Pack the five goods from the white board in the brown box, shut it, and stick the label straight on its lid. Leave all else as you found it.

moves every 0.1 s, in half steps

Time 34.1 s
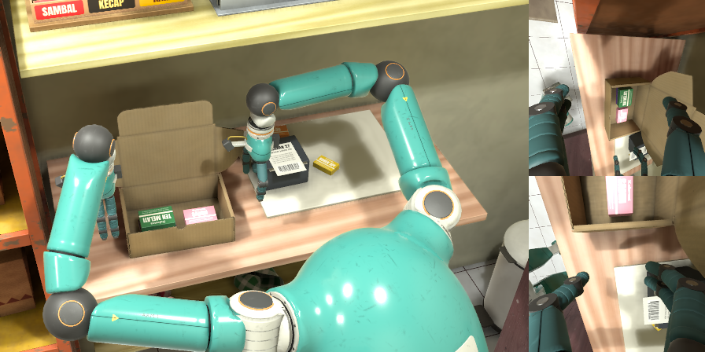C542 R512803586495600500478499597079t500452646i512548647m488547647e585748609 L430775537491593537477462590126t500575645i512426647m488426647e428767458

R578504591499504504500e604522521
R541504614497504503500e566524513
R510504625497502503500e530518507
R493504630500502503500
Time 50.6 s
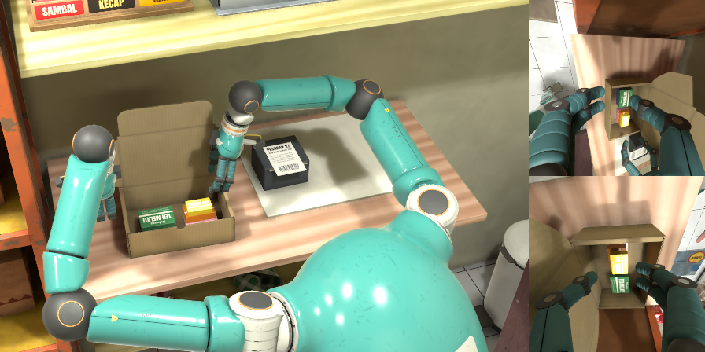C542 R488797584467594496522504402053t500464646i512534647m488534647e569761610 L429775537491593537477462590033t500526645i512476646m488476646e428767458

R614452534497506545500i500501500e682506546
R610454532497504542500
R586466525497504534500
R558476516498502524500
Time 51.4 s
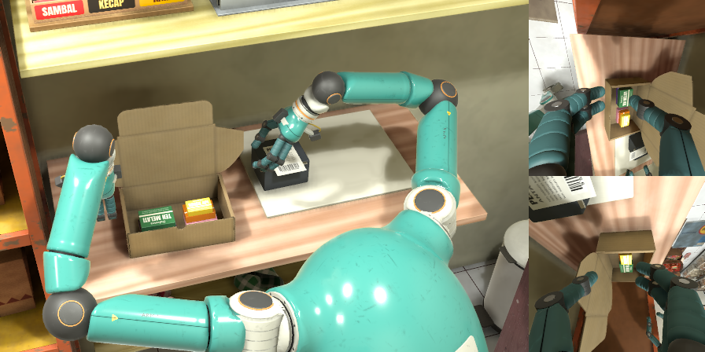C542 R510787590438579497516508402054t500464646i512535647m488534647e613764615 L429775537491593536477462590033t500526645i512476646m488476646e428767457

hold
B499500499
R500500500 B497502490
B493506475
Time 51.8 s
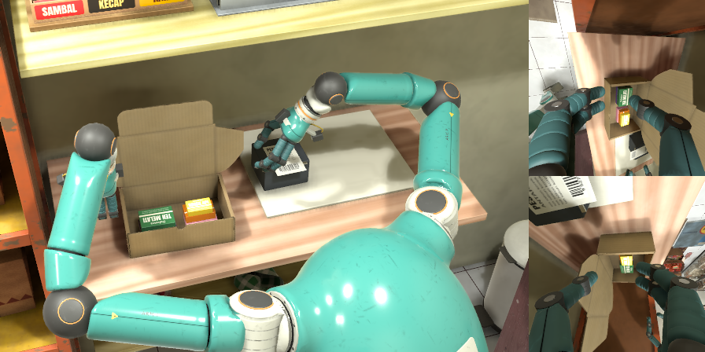C542 R513787591438579498514508401054t500464646i512535647m488534647e615764614 L431775539492593537479463590033t500526645i512476646m488476646e428767458

B488510458
B484513445
B482515438
B481516437
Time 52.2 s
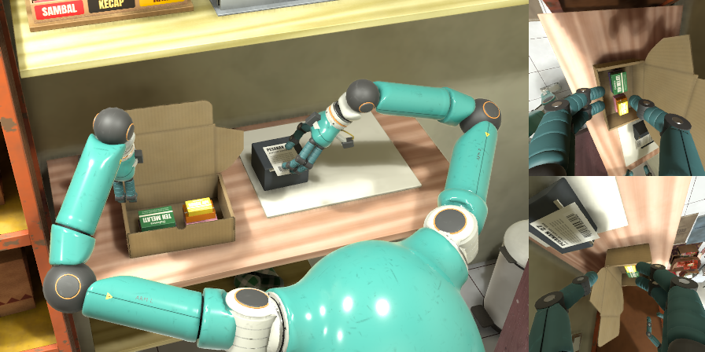C542 R531787589439579508497508400054t500464646i512535647m488534647e634764597 L442775552498593537494463593033t500526645i512476646m488476646e425767472

B483514443
B486511453
B491508467
B496503485
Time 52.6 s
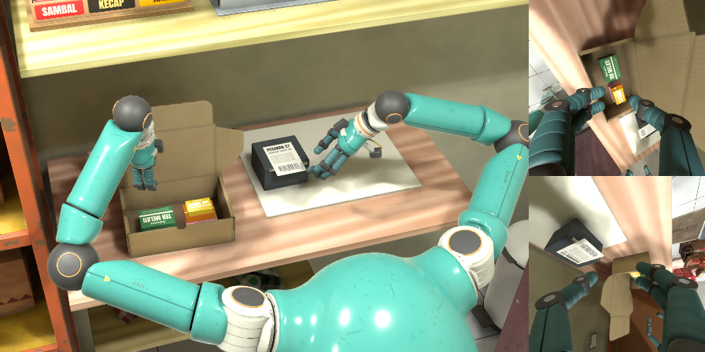C542 R545787585440579516484509402054t500464646i512535647m488534647e650764577 L451775560503593537506462592033t500526645i512476646m488476646e424767485

hold
hold
hold
hold
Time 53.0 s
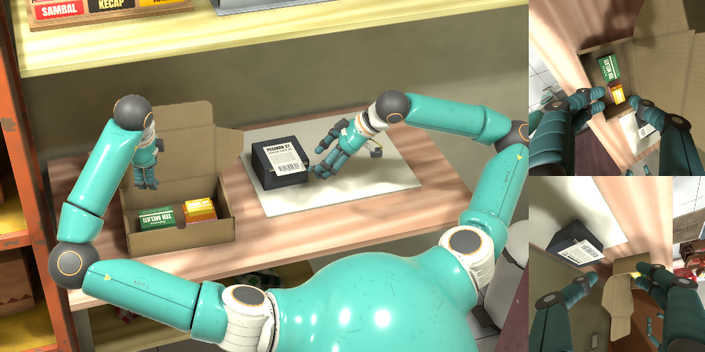C542 R544787586440579516484508402054t500464646i512535647m488534647e650764577 L451775561503593537506462592033t500526645i512476646m488476646e425767486

R472500503500496503500t500503500i500497500m500497500 L469500514503492500500
R442502509501490507500t500510500i500495500m500495500 L436502532504482501500
R412502513501484510500t500505500i500495500m500495500 L405504549507472501500
R395502519501482513500t500506500i500495500m500494500 L388504560507466501500
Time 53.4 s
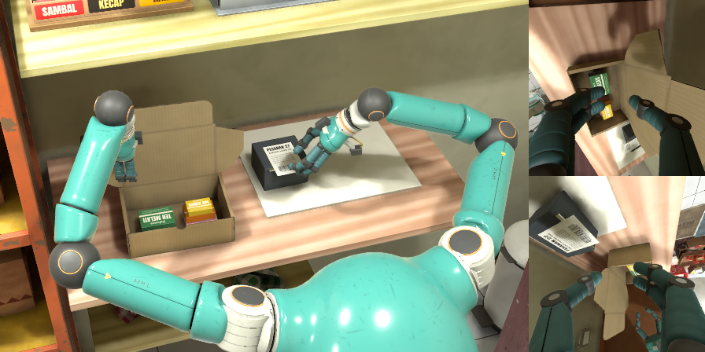C542 R530787588435575511493508401043t500470646i512530647m488530647e641767582 L435775568496591541492459591033t500526645i512476646m488476646e425768487

R392500524501480516500t500504500i500495500m500494500e420522530 L390502565503468500500
R405496537503480517500t500502500i500499500m500499500 L406502570497476500500
R440486562501482516500t500505499i500496499m500496499 L441502569489486500500
R472484583501484513500t500501500i500497500m500498500 L473500561483494500500
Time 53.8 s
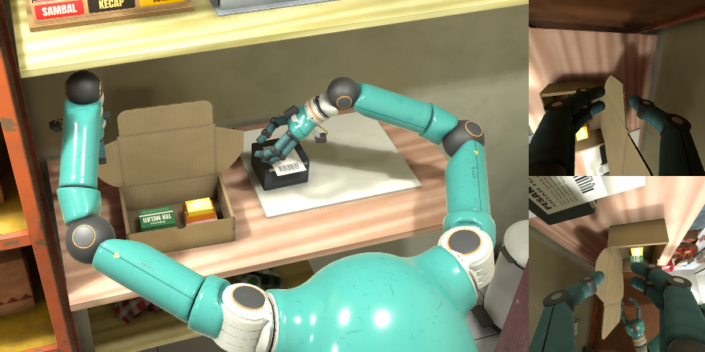C542 R512785598426567501507509401034t500475645i512527646m488526646e625772587 L417776583493594534477465591033t500526645i512476646m488476646e430767501

R486490578501488510500t500504499i500497499m500497499 L494498537489498500500
R485502556501492507500t500499500i500499500m500499500 L500498511496500501500
R473514527
R466526502
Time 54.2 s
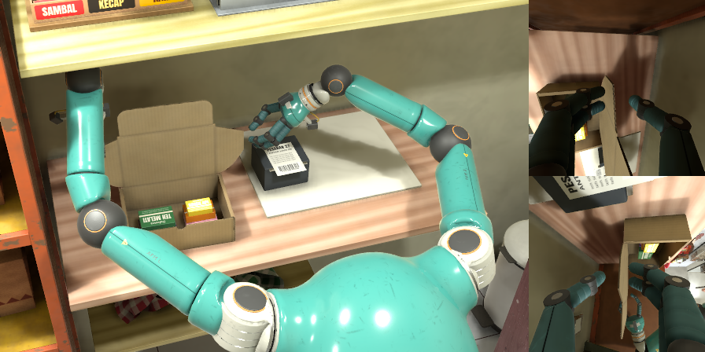C542 R507786608423564497512510401033t500475645i512525646m488524646e618777588 L417776585493595531477468592033t500526645i512476646m488476646e434764509

R477520497
hold
L503500500
hold
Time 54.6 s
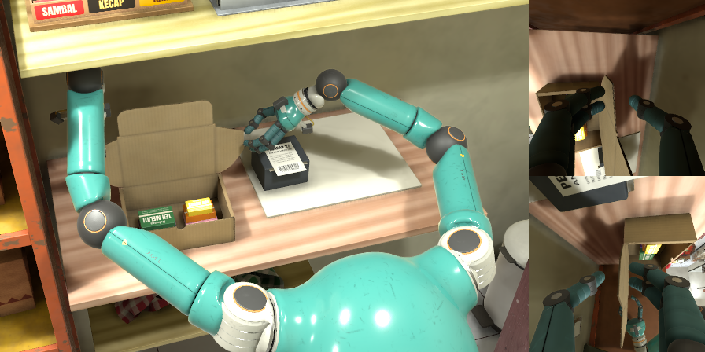C542 R505788608423564497511510401033t500474645i512525646m488524646e616778589 L417776586492595531477468592033t500526645i512476646m488476646e434764508

R499502499t500504500i500496500m500496500 L500502500499500499500t500497500i500504500m500504500
R484514496 L500518503489500497500t500496500
R472526491501500501500t500505500i500496500m500495500e484506501 L501534504479500496500i500504500m500504500e521488524
R466530491t500504500i500496500m500495500 L503540506476500496500t500496500i500504500m500504500e524484524
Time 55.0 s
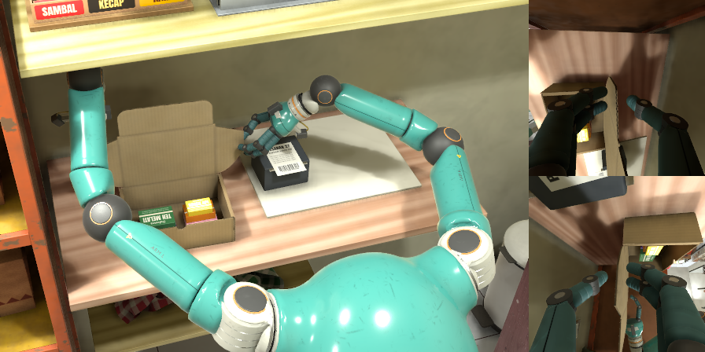C542 R501792607423564498511510401025t500479645i512521646m488520646e614779589 L417781586495598521476479595026t500522645i512479646m488479646e436763512

R468526490t500504500i500496500m500496500 L503534503479500496500t500496500i500504500m500504500e524486527
R480514494t500504500i500496500m500495500 L501520501487500496500t500496500i500504500m500504500
Rt500504500i500496500m500495500 Lt500496500i500504500m500504500
R500500500t500504500i500496500 Lt500496500i500504500m500504500
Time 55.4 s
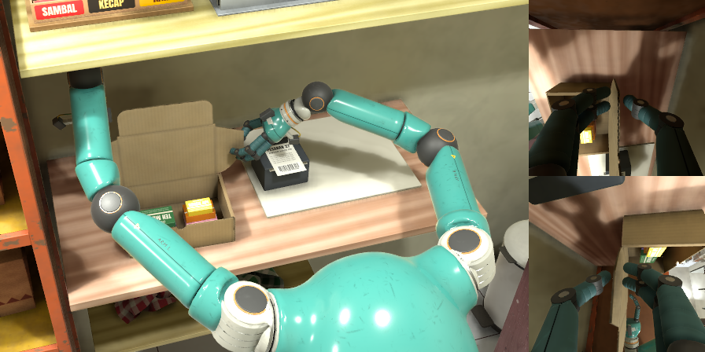C542 R498795606423563498511510401015t500484645i512516646m488514646e611780589 L417785586498599513476487596016t500517645i512484646m488484646e440761516

Rt500504500i500496500m500495500 Lt500496500i500504500m500504500
Rt500504500i500496500m500495500 Lt500496500i500504500m500504500
Rt500504500i500496500m500495500 L500500500t500496500i500504500m500504500
Rt500504500i500496500m500495500 Lt500496500i500504500m500504500
